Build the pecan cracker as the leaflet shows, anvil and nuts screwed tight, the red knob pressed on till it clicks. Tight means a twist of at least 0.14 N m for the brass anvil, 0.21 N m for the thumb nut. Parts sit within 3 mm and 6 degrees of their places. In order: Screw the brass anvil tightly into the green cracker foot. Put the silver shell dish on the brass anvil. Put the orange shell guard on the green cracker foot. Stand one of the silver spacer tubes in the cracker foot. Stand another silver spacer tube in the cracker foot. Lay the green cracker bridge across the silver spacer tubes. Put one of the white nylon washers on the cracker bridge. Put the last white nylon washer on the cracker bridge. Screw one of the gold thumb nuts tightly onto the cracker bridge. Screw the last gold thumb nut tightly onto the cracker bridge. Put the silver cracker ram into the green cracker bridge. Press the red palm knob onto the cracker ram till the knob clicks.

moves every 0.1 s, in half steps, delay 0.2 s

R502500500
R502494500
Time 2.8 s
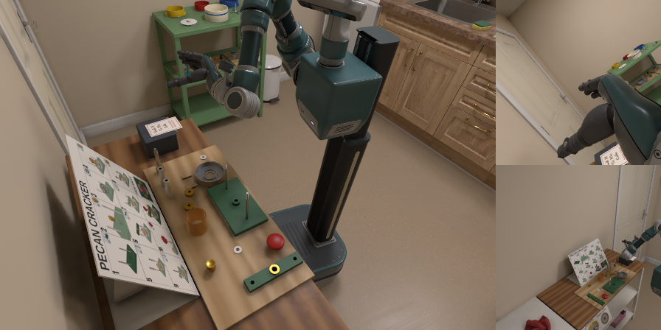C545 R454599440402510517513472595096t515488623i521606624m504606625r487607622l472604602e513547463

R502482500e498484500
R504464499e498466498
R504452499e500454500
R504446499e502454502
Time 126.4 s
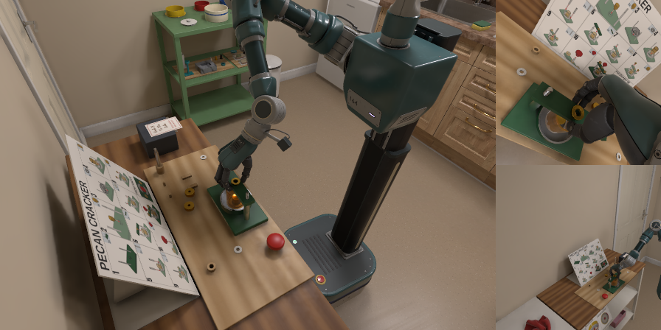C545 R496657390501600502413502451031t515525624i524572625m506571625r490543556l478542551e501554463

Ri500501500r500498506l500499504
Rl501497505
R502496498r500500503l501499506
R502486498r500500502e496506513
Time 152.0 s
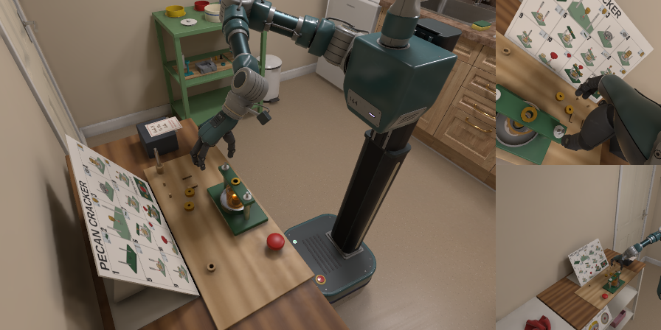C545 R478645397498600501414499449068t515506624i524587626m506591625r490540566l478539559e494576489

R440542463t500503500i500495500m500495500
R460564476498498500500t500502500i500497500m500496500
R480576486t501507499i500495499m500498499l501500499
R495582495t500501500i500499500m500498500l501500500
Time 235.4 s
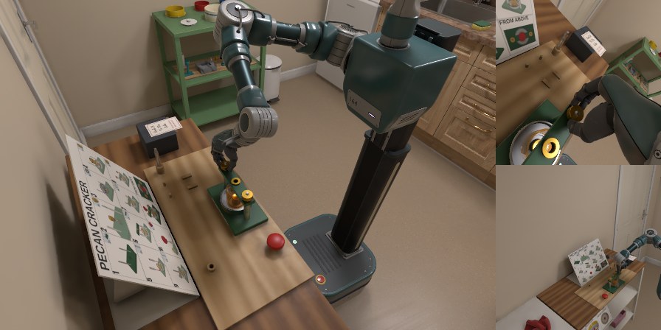C545 R488653403499600499439500579023t515528624i524565625m506566625r490541557l478541552e493577459

R506500501498608498500
R506500501498606500500
R504500501500606500500
R504498501500608498500e493518525
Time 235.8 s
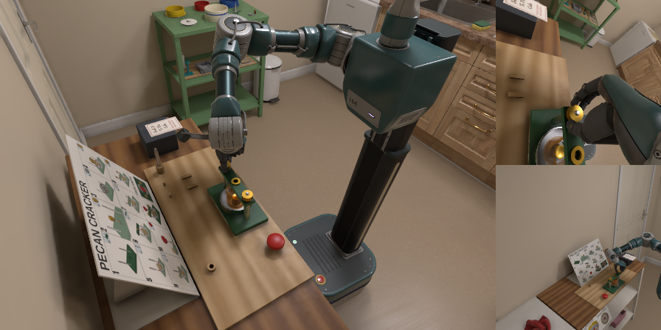C545 R488653403500600500512500599023t516528624i524565625m506566625r490542556l478542551e493584455

R504500501498608498500
R504500501498608500500
R504498501498608502500
R504498501498608502500
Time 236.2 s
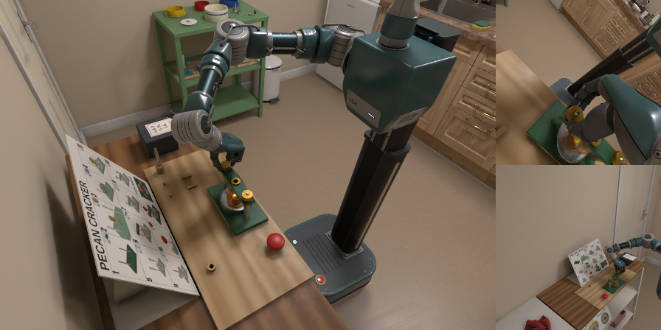C545 R488653403500600501584500555023t516527624i524564625m506565625r490542556l478542551e491588463

R504498501498606500500e498500587
R504498499496606499500
R502498498496608501500
R502498500498608502500
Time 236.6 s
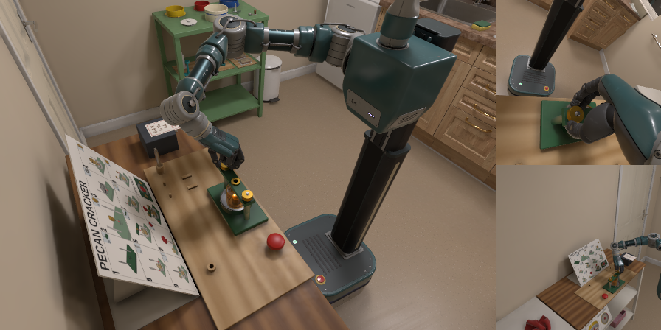C545 R488653403500600501600500491023t514527624i524563625m506565625r490542556l478542551e490589476

R502498500498608502500e522472589
R502498498498602502500
R502496498496590501500
R502496498496582501500
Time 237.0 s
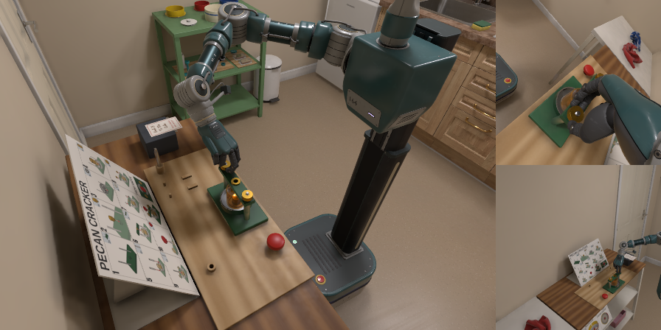C545 R489653403500600501565501424023t514527624i524564625m506566625r490542556l478542551e493585495

R502496498498558502500
R502496498498528502500
hold
hold
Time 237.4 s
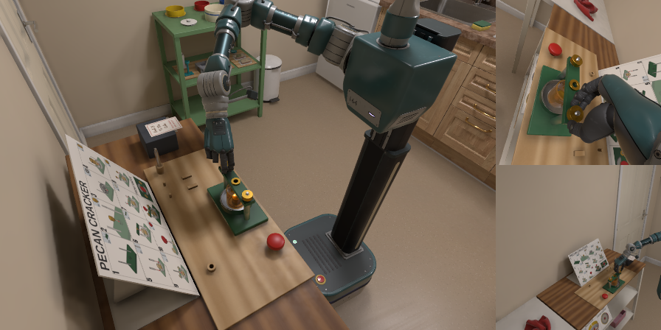C545 R489653403500600500513500401023t515528624i524564625m506566625r490542556l478542551e497576502

hold
Rt501505499i499497499m500498499
R502496498500496500500t499500500i500501500m500501500
R502496498500488500500t500499500
R502498498502474500500t500499500i500502500m500502500
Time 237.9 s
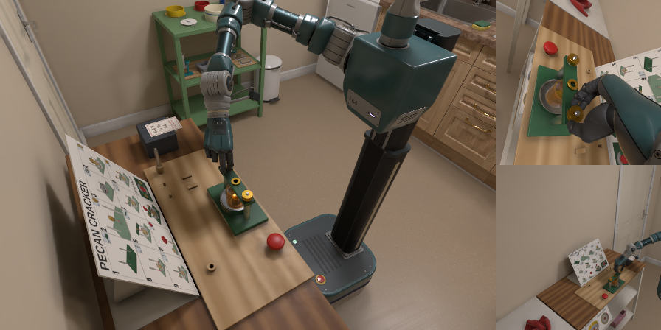C545 R489653403500600499510499400023t515527624i524564625m506566625r490542556l478542551e497575502

R504500501502446502500t500498500i500502500m500502500
R504502501502418500500t500497500i500503500m500504500
R504502501502400500500t500496500i500503500
R504502499502392500500t500498500
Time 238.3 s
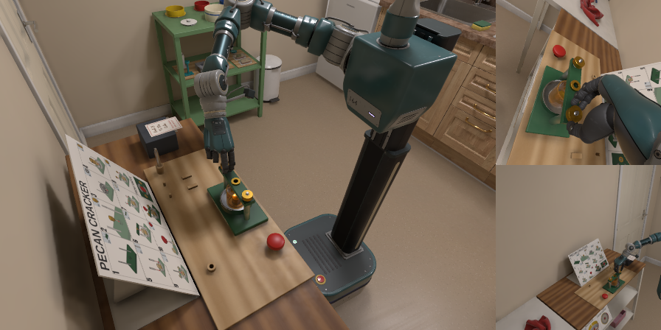C545 R489652403499600500530500405027t515525624i525567625m506568625r490542556l478542551e496580501

R505500497502388500500t500499500i500502500r500498503l500499503
R505500497502386500500i499502500r500498506
R504500499502386500500r500498506l501497504
R504500501502388500500r500500503l501499504e498500400
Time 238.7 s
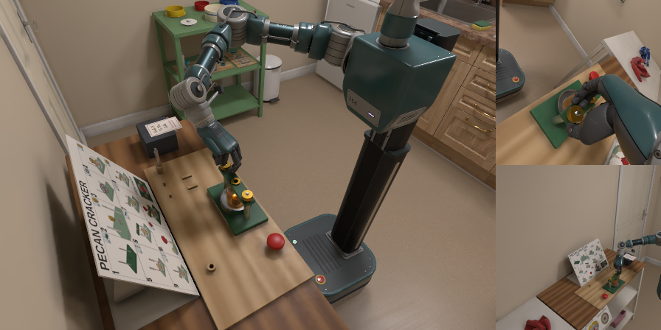C545 R488653403499600500587500451033t515522624i525570625m506571625r490542557l478541552e491588487

R504500501502388502500r500500502l501499504
R504498499504388503500r500500502
R502500498503386505500l500500502e514464421
R502500498503386505500r500500502e520442426
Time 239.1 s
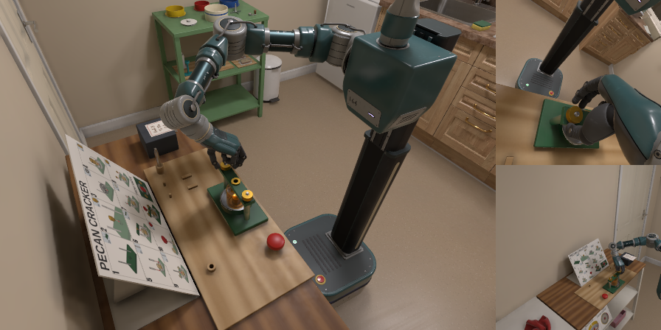C545 R489653403501600498592500539034t515522624i524572625m506571625r490540563l479539558e491589464

R502498498503386505500r500500502l500500501e525428440
R502498498502388502500
R500498500502388502500e515456482
R502500500502388502500
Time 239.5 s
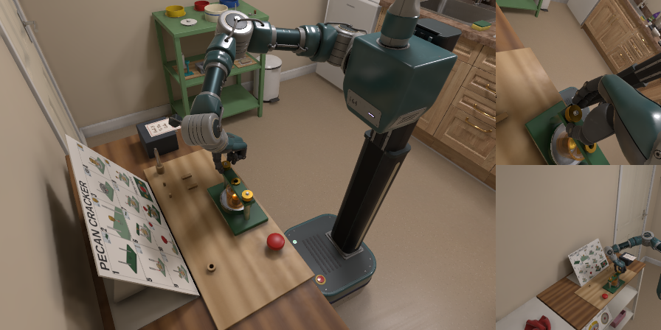C545 R489653403500600499535501594034t515522624i524572625m506571625r490540565l479539559e495576453

R502498498502388502500
R502498498502388502500
R502498498502388502500
R504498499502390502500e494484558
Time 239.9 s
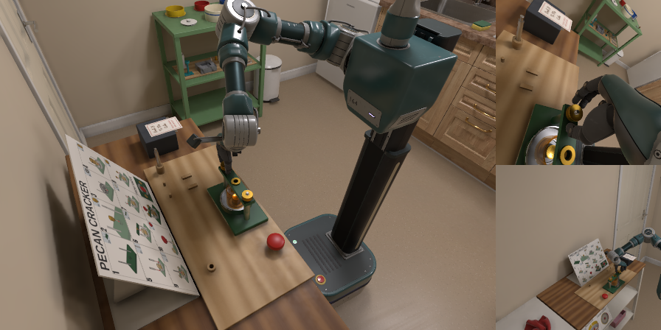C545 R488653403500600499466501594034t515522624i524572625m506571625r490540566l479539559e496571453

R504498499502390502500
R502498498500390502500
R502498498500388502500
R502498500500388502500
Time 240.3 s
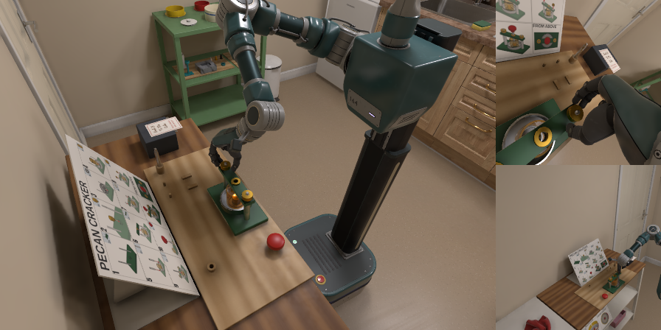C545 R488653403500600500408500540034t515522624i524572625m506571625r490540566l479539559e495567465

R504498501502390500500
R502498500502394500500e509526609
R500498500500402502500
R500500502500410500500
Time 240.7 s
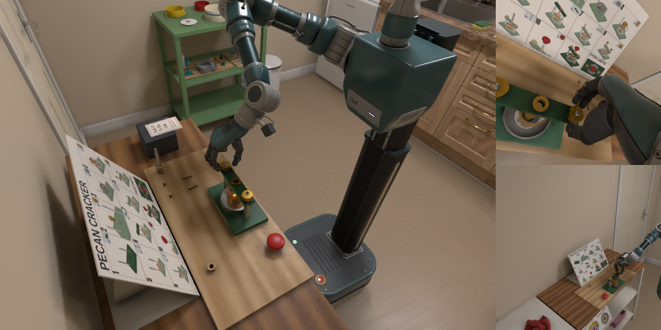C545 R489653403500600500408500462034t515522624i524572625m506571625r490540566l479539559e496566485

R500500500500422500500
R501500496498442500500e508502526
R498500498498464500500
R500500500498484500500
